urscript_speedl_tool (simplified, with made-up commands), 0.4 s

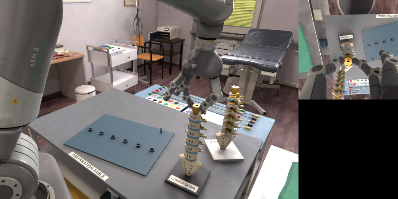R 155 302 604, -3 100 3, -73 -4 68, 20, tips 0 -23 175, 30 99 175, 0 20 177, -30 99 175. Base. Camera 1405, 0 43 90, 100 -1 0

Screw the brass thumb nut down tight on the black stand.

speedl(in_tool([0.001, 0.001, 0.005, -0.02, -0.03, 0.59]), a=5)
rq_move(246)
set_thumb([0.000, 0.000, 0.000])
set_index([0.000, 0.000, 0.000])
set_middle([0.000, 0.000, 0.000])
set_ring([0.000, 0.000, 0.000])
set_base([0.000, 0.000, 0.000])
